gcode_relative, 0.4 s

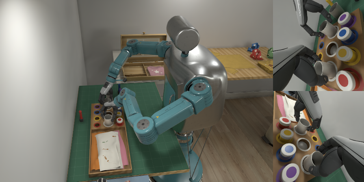R 511 -133 839, -4 2 -100, 77 64 -2, 42, tips 15 18 124, 21 75 125, 5 74 126. L 510 19 836, 21 23 -95, -74 68 0, 42, tips 15 -17 124, 21 -74 125, 4 -73 125. Base. Camera 517 932 1696, -15 -80 -59, -99 15 4

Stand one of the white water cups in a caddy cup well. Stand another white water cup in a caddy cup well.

T1 G91 G1 X-1.5 Y0.4 Z1.4 A0.1 B1.2 C0.0 S26.9
T2 G91 G1 X0.1 Y1.0 Z-1.2 A0.0 B0.0 C0.0 S26.4
